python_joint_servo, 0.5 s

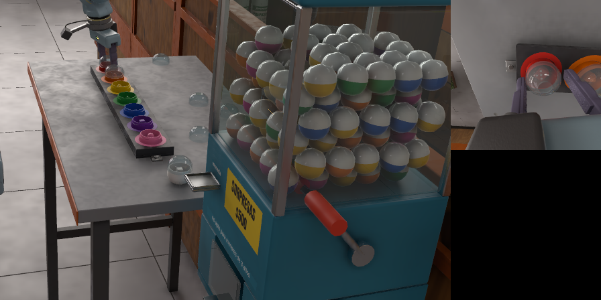R joints -50 49 -6 86 -11 45 19, 493 431 48, 13 3 -99, 26 -97 0, 57. Torso joints 541. Base. Camera 111 -1442 703, 34 83 -43, 94 -34 8
arm.servo_j([-0.871, 0.858, -0.107, 1.495, -0.185, 0.788, 0.324])
arm.gripper.move(0.057)
torso.move(0.541)
base.move(0.000, 0.000, 0.000)

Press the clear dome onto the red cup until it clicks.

arm.servo_j([-0.875, 0.860, -0.108, 1.487, -0.186, 0.795, 0.326])
